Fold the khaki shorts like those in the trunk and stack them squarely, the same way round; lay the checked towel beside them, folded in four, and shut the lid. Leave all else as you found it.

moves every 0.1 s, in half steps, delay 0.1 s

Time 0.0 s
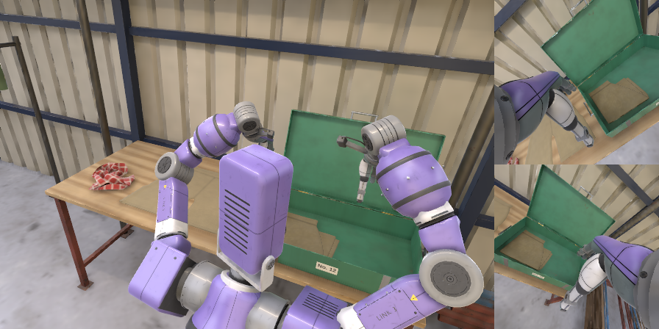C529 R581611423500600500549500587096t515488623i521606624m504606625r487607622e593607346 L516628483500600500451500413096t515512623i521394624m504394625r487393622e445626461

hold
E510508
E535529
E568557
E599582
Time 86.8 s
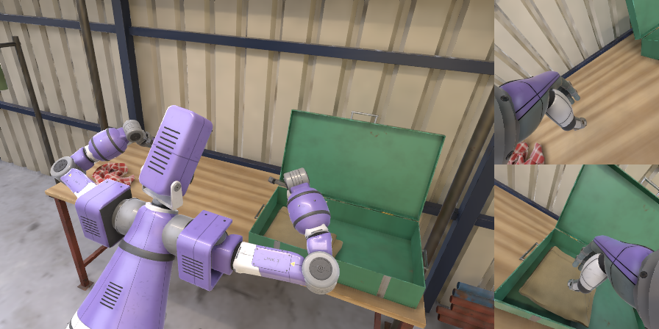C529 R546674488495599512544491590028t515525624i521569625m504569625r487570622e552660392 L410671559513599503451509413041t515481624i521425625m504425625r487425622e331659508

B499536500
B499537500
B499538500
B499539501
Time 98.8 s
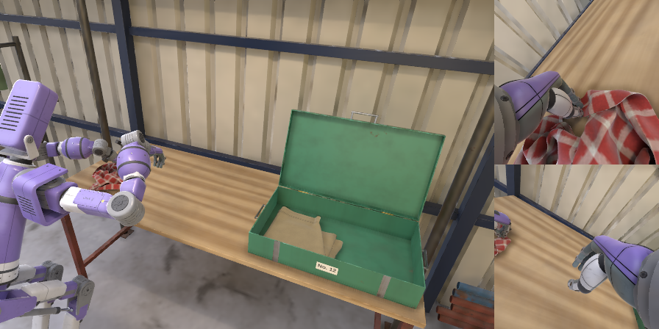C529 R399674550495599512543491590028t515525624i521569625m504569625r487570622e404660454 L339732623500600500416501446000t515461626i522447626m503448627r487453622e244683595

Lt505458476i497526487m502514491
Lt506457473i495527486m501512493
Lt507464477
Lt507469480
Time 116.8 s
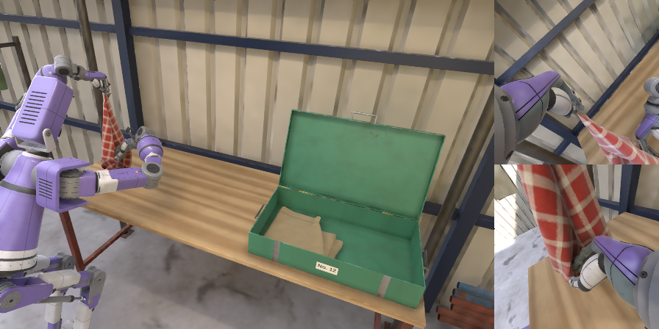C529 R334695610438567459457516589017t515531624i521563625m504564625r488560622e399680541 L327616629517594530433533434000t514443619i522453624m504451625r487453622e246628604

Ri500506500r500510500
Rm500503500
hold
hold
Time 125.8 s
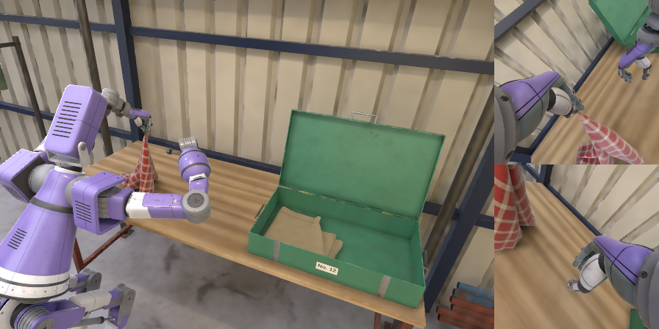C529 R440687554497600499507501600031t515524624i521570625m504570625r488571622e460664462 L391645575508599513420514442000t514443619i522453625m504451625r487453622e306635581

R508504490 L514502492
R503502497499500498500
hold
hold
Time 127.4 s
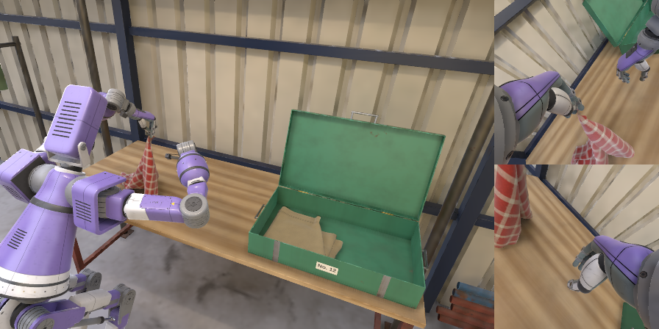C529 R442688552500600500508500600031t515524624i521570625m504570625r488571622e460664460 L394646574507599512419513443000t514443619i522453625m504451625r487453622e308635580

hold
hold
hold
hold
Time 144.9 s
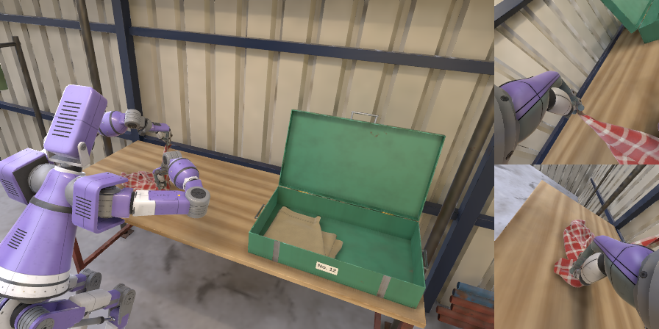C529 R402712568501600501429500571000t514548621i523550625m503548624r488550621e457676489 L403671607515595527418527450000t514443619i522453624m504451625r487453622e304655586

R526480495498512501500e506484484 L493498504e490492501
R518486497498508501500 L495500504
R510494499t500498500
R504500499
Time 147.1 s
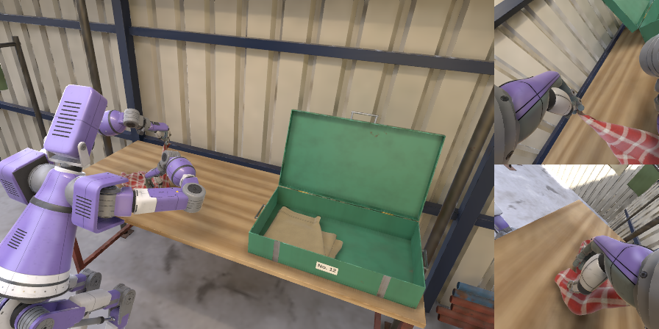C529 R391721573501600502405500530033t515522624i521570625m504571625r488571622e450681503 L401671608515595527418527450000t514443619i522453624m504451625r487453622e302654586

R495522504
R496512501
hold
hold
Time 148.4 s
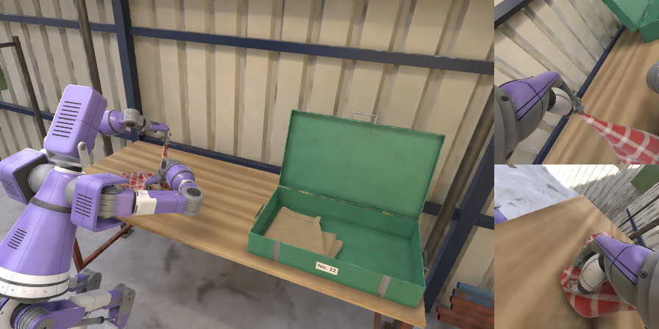C529 R389731574501600503405500530033t515523624i521570625m504571625r488571622e449686504 L401671608515595527418527450000t514443619i522453624m504451625r487453622e302654586

Rt501509498m500497499r500497500
Rt500503500i500498500m500498500r500497500
Rt499498501r500497500
R500502500t499496502i500502501r500497500
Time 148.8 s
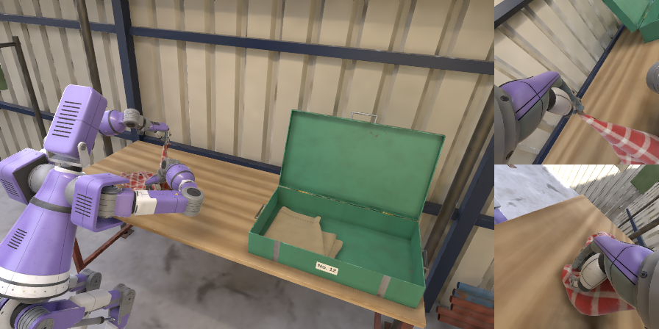C529 R390731573501600503405500530018t516533622i521564624m504568624r488566622e449686504 L401671608515595527418527450000t514443619i522453624m504451625r487453622e302654586

R500508500i500501501m500499501
R500514500r500498500
R500512500i500499500m500498500r500498500
Rr500497500
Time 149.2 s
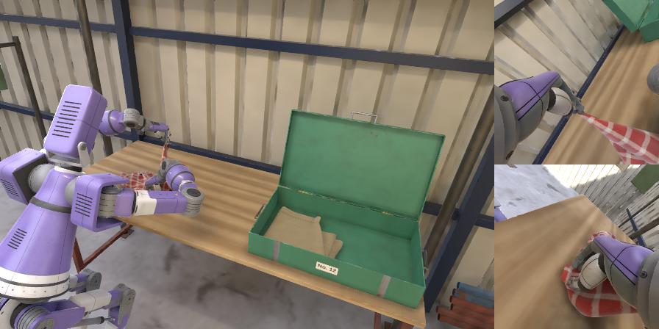C529 R390732573501600503405500530022t515529624i521565625m504567625r488562622e448687504 L401671608515595527418527450000t514443619i522453624m504451625r487453622e302654586

Ri500499500
hold
hold
hold
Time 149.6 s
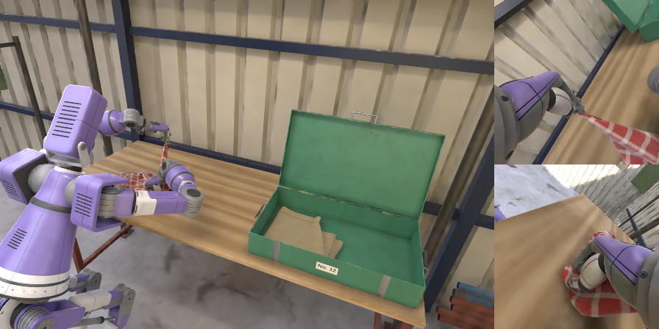C529 R389732574501600503405500530021t515529624i521564625m504566625r488560622e448687504 L401671608515595527418527450000t514443619i522454624m504451625r487453622e302654586

Rt500501500i500499500m500499500
Rt501506498i500496499m500498499
Rt501511497i500494498m500496499
Rt501512496i500493498m500496499
hold
Rt501505499m500498500r500499500
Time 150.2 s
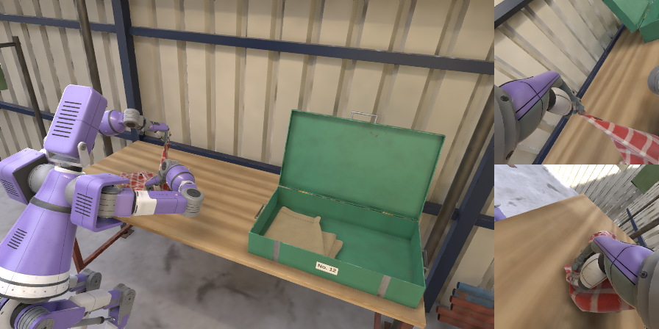C529 R389733574501600503405500530006t515539621i521559624m504562624r488560622e448687504 L401671608515595526418527450000t514443619i522454624m504451625r487453622e302654586

hold
Rt501503500i500497500r500499500
Rt501503500i500497500m500498500r500498500
Ri500496500r500498500
Rt501504499i500496499m500497500r500497500
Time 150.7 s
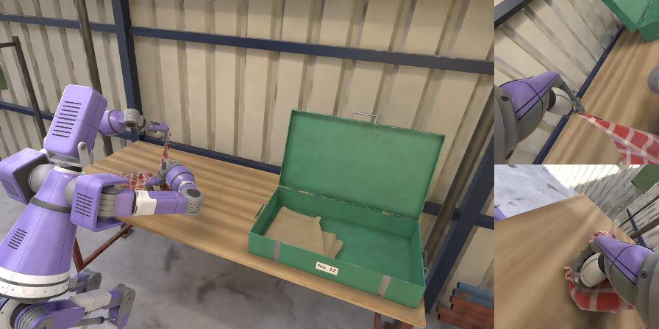C529 R389733574501600503405500530000t515542621i521556624m505559624r488558622e448687504 L401671608515595527418527450000t514443619i522454624m504451625r487453622e302654586

Ri499495499
Rt501505499m500498500r500498500
Rr500498500
R500502500t501506498i500495498m500498499r500498500
Ri500494498r500498500
Rt502506498m500498500
hold
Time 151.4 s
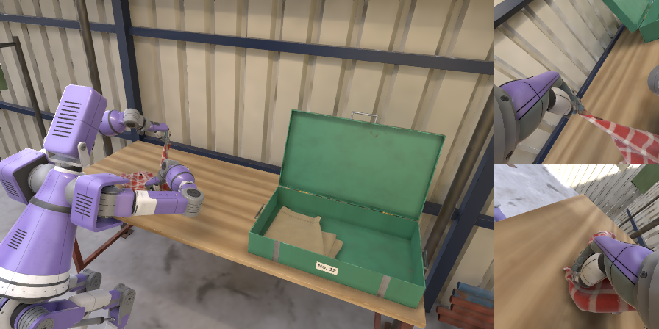C529 R389732573501600503405500530000t515543622i521556624m505556624r488553622e448687504 L401671608515595527418527450000t514443619i522454624m504451625r487453622e302654586

hold
Rt501507498i500494498r500499500
Rm500498499
hold
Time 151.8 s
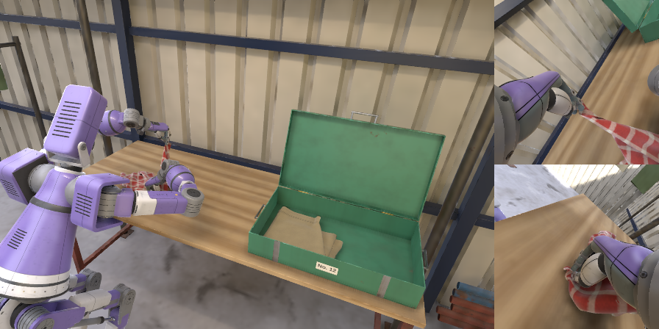C529 R389732574501600503405500530000t515543622i521555625m505555624r488553622e448687504 L401671608515595527418527450000t514443619i522454624m504451625r487453622e302654586

R500498500i499493498r500499500
R500492500
R502486499t501507497
R502484499r500499500
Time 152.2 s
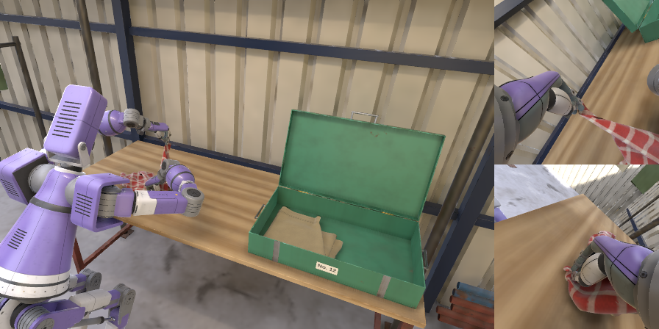C529 R389732574501600503405500530000t515543622i521555625m504555624r488552622e448687504 L401671608515595527418527450000t514443619i522454624m504451625r487453622e302654586

R501482498t502508497
R501482498
R502480499i500493497
R500480500
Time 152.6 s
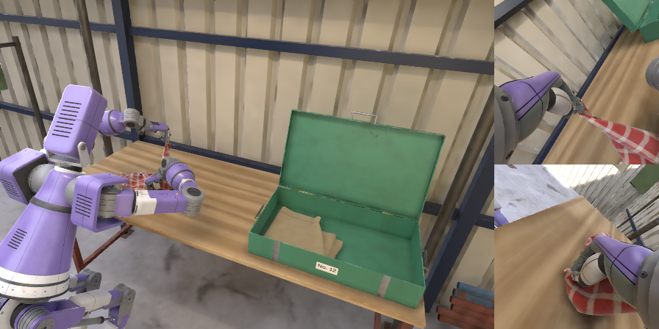C529 R390728573501600503405500530000t515543622i520555625m504555624r488551622e449685504 L401671608515595527418527450000t514443619i522454624m504451625r487453622e302654586

R500482500
R502484499m500498500
R502486499
R502490499
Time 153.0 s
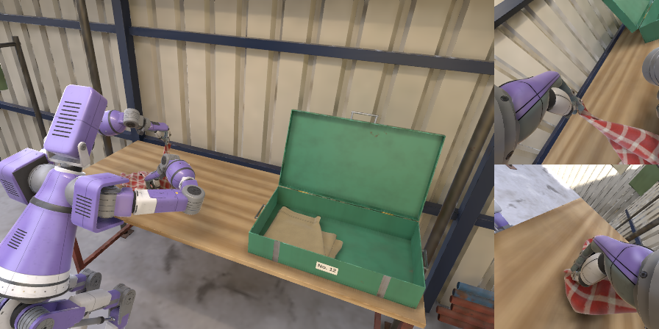C529 R390724573501600503405500530000t515544622i521555625m504555624r488551622e449683504 L401671608515595527418527450000t514443619i522454624m504451625r487453622e302654586

Rm500498499
hold
hold
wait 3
R507490496500504500500 L497498503
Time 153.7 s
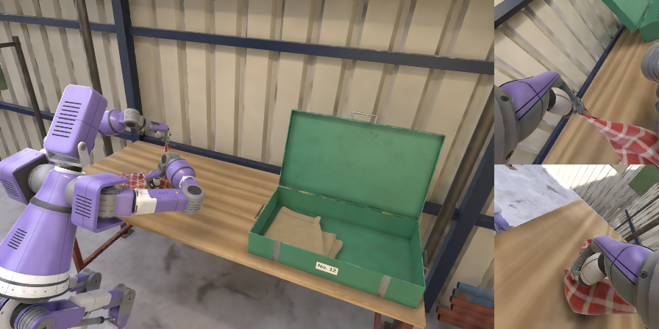C529 R390723573501600503405500530000t515545622i521553624m504554624r488551622e449683504 L401671608515595527418527450000t514443619i522454624m504451625r487453622e302654586

R516480491500508500500 L491496505
R524468489498510501500e516476481 L487490506
R528460490498512501500 L486488508
R533456491498512501500 L484486509
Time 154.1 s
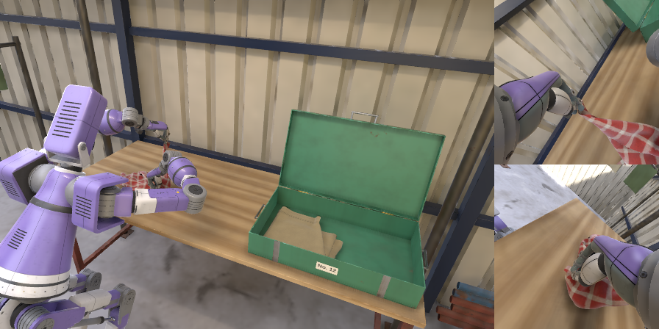C529 R395716571501600502407500537000t515545622i521553624m504554624r488551622e452679500 L399669609515595527418527450000t514443619i522454624m504451625r487453622e300653586

R531456492498512501500 L484484509
R529456494498512501500 L486480508
R529454494499512502500 L486480508
R528452494499510502500 L488482508
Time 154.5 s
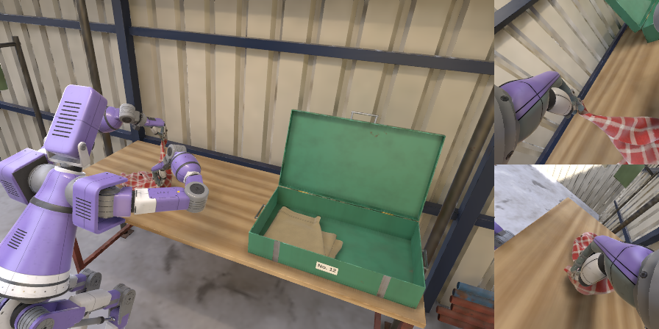C529 R401708569501600501410500545000t515545622i521553624m504554624r488551622e454676497 L396666611515595527418527450000t514443619i522454624m504451625r487453622e298652586

R528452496498510501500 L488480508
R528454496498510501500 L486480508
R528454496500512500500 L486480508
R527452499504514499500 L486478508502498499500
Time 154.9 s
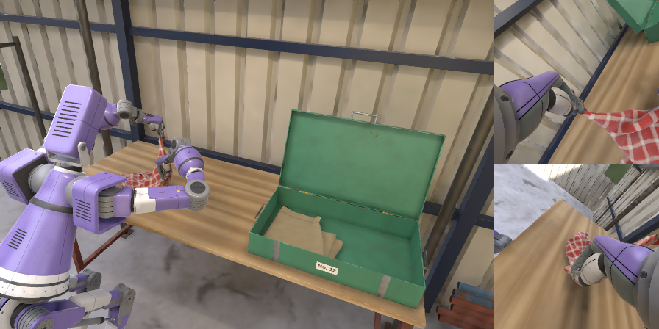C529 R407698568500600500414500551000t515545622i521553624m504554624r488551622e456672494 L393662613515595526418527450000t514443619i522454624m504451625r487453622e296651586

R525452499508516498500e509474479 L487478506501496498500
R527452499508518498500 L487478504501496498500
R527452501508516498500 L486476502501498498500
R528452503508516498500 L486474502501498498500
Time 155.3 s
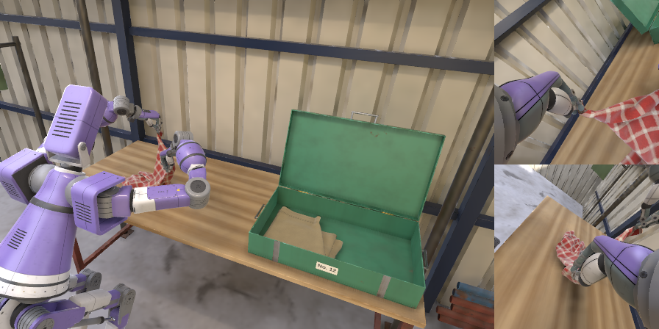C529 R413687568501600505421498562000t515545622i521553624m504554624r488551622e458667490 L390657614516595528419529448000t514443619i522454624m504451625r487453622e294649586

R526452503508516498500 L484474502501496498500
R526452503507514496500 L484474502
R526452505507514496500 L486474502502498499500e493482496
R524452506508514498500 L486474502502496499500e493482496
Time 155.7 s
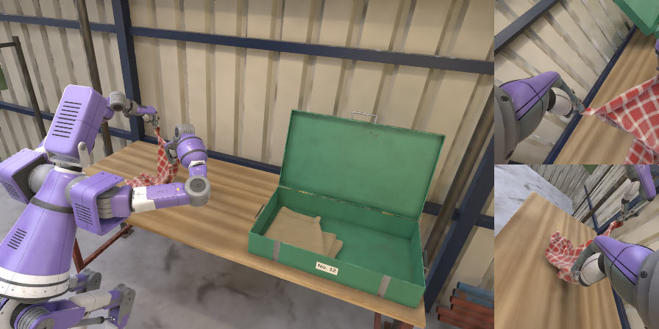C529 R419676569504599511429496570000t515545622i521553624m504554624r488551622e458663488 L387651614517594529421531447000t514443619i522454624m504451625r487453622e292647585

R524452504506514498500 L485472500501496498500e491486496
R522452506506514498500 L487472499e493486496
R523452508508514498500 L487472499501498498500
R521450507508514498500 L485470500501496498500
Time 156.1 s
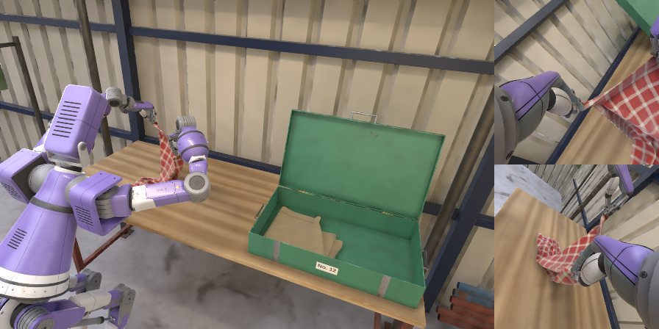C529 R425665571507599516437492578000t515545622i521553624m504554624r487551622e458658488 L384644614518593531423533445000t514443619i522454624m504451625r487453622e290643584

R518450505508514498500 L487468497
R517450508508516498500e499472502 L487468499502496499500
R517448510508516498500 L489470499501496498500
R515448508508514498500 L489470499501498498500t503495498i498507497m501504498r500496500
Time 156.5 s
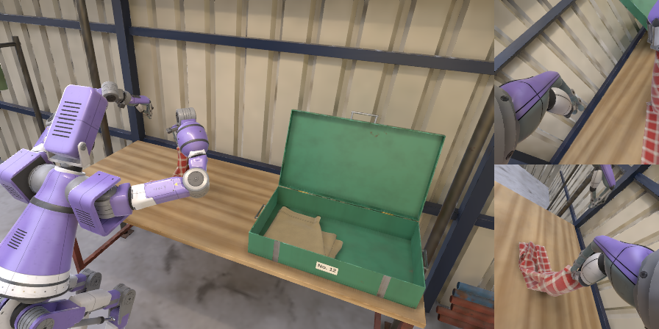C529 R429653573511597520446489584000t515545622i521553624m504554624r488551622e457652488 L381637614518593532425534444000t514443619i522454624m504451625r487453622e289640583

R512448507508512498500 L489468499501498498500
R510448508510512497500 L491466496503496497500
R511448509510512499500 L491466496503496497500t502497498i499507497m500503498
R511448509510510499500 L489466497501496498500t501499499i500505498m500502499
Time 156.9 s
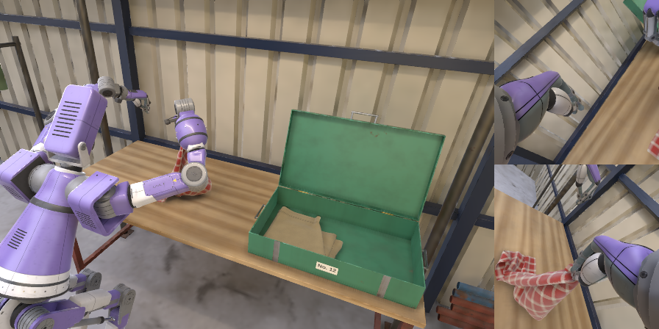C529 R431643575513596524453484587000t516545622i521553624m504554624r488551622e456649490 L379631614519592534427537443000t514444620i521452625m504451625r487449622e289638582

R511446509508510500500 L489466499501496498500t501502499i500503499
R510446508508510500500 L491466496503496497500t500505501i501500500m500501500
R510448508510510499500e491472505 L491464496503496497500t499509502i501498501m500499501
R508448508510512499500 L493464496501496498500t498507502i501498501
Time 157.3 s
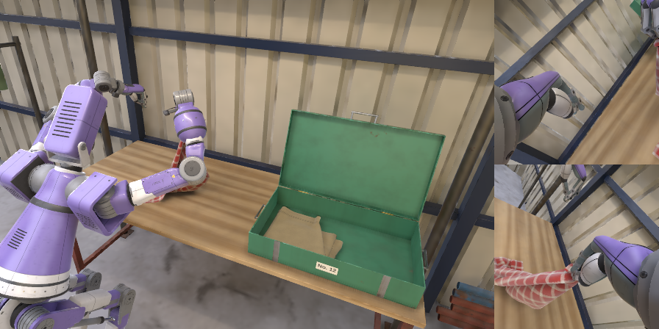C529 R434632577515594530460479589000t516545622i521553624m504554624r488551622e454644493 L377623613520591536429539441000t514446619i523453625m503452625r487449622e289634581

R508446508510512499500 L493464496501496498500
R508448508510510499500 L491464496503496495500t498507502e497478490
R508446508508510500500 L491462496t497507501i501498501
R506446507508510500500 L491462496503498497500
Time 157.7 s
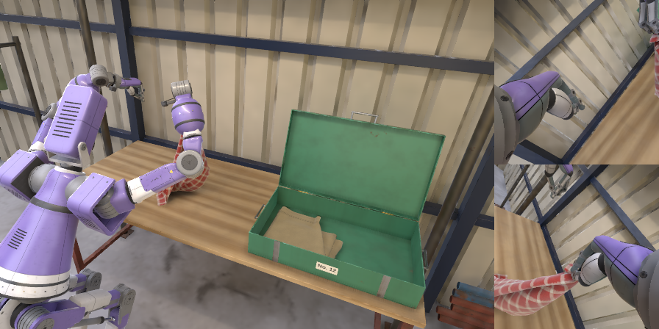C529 R436620579518592535467472590000t516545622i521553624m504554624r488551622e452638494 L375615612522590538432542440000t514447619i524452625m503452625r487449622e290630579

R507448509510510497500 L495462495503496497500i502498501
R507446509510512497500 L495462495501496498500t496506501i502497501
R506450507508510500500 L494462493501496498500
R504460505508508500500 L495470495i502496501e513492496
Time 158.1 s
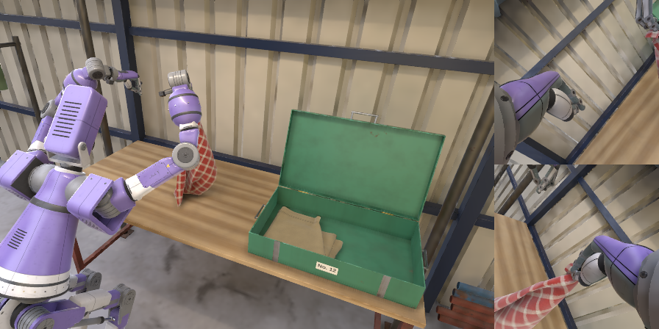C529 R437608581522590539474467591000t516545622i521553624m504554624r488551622e448632497 L374607612523589539434544439000t514448618i524454624m503452625r487449622e291626577

R503472503506506498500 L495480497501498498500t495506501m499498501e513500501
R501486504 L500490500e509502502
L500498500i502496502
hold
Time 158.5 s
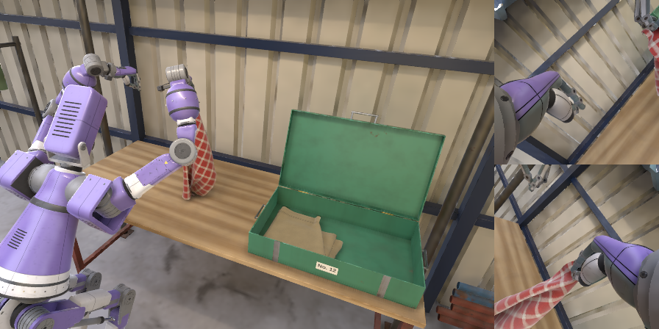C529 R438603581523588541477464591000t515545622i521554624m504554624r488551622e446628498 L373603611523588540435545438000t514449617i526451625m503453625r487449622e293625577

hold
hold
Lm500498501
hold
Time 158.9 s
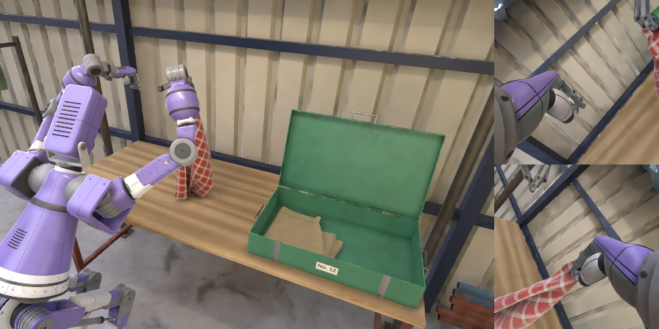C529 R438603581523588541477464591000t515545622i521554624m504554624r488551622e446628498 L373603611523588541435545438000t514449617i526450626m503453625r487449622e293625577

hold
hold
hold
Lm500498501
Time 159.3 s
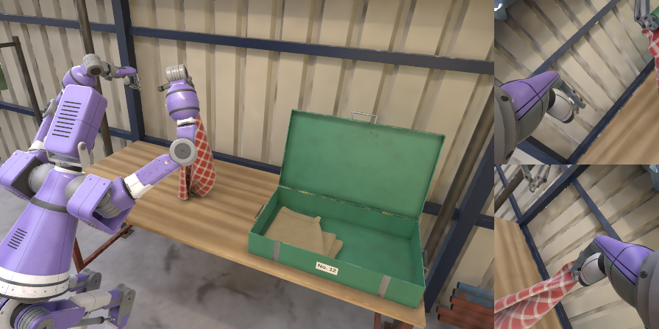C529 R438603581523588541477464591000t515545622i521554624m504554624r488551622e446628498 L373603611523588541435545438000t514449617i526450626m503453625r487449622e293625577

Li499500500
hold
Li499501500
hold
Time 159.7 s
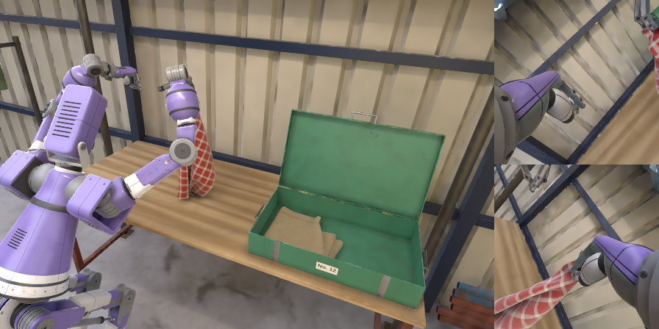C529 R438603581523588541477464591000t515545622i521554624m504554624r488551622e446628498 L373603611523588541435545438000t514449617i526449626m503453625r487449622e293625577

hold
hold
hold
hold
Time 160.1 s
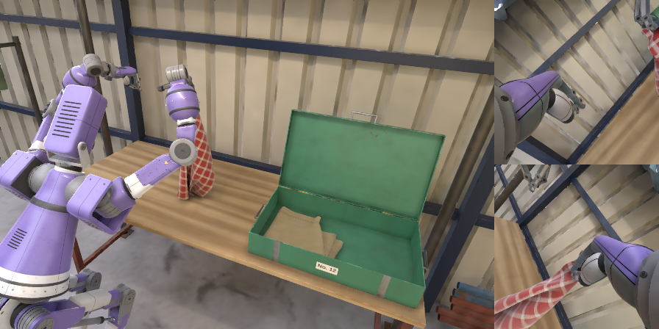C529 R438603581523588541477464591000t515545622i521554624m504554624r488551622e446628498 L373603611523588541435545438000t514450617i526450626m503453625r487449622e293625577

hold
hold
hold
hold
